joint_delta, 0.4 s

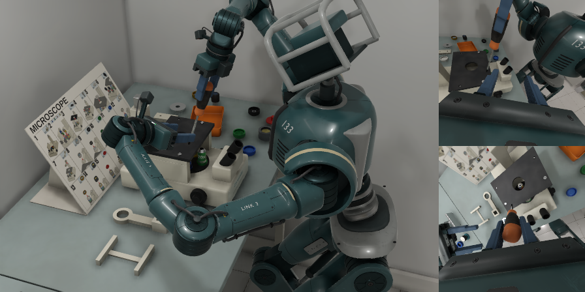R joints 136 32 -88 112 -61 94 -63, 345 -77 340, 30 4 -95, -53 -82 -20, 33. L joints 88 37 -68 87 -30 91 -67, 387 58 301, -58 -70 -43, -77 64 0, 55. Torso joints 291. Base. Camera 142 1357 1161, 9 -82 -56, -99 -11 -1

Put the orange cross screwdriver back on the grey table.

R412484564549440380256468 L496501499511497490501500 B500500500
